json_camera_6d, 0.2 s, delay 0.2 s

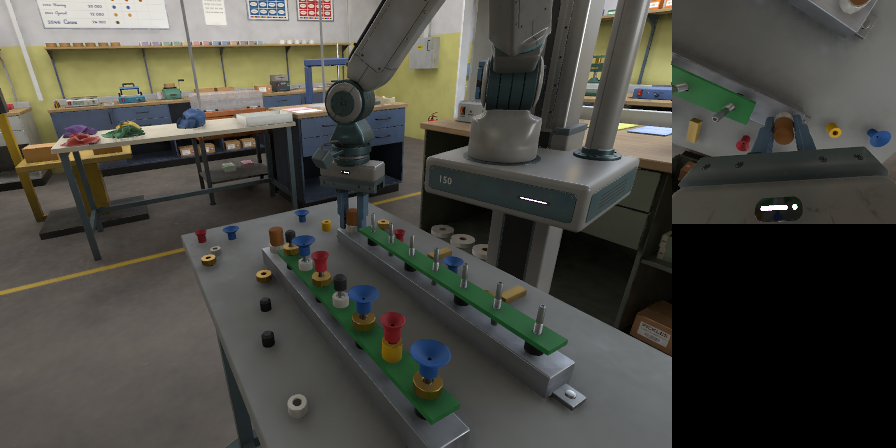R 33 -2 711, 4 92 39, -87 -16 47, 26. Base. Camera 326, -4 -92 -40
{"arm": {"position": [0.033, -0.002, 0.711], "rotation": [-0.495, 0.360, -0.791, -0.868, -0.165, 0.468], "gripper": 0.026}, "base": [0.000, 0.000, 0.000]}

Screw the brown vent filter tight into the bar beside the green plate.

{"arm": {"position": [0.033, -0.002, 0.711], "rotation": [-0.493, 0.360, -0.792, -0.869, -0.164, 0.466], "gripper": 0.040}, "base": [0.000, 0.000, 0.000]}
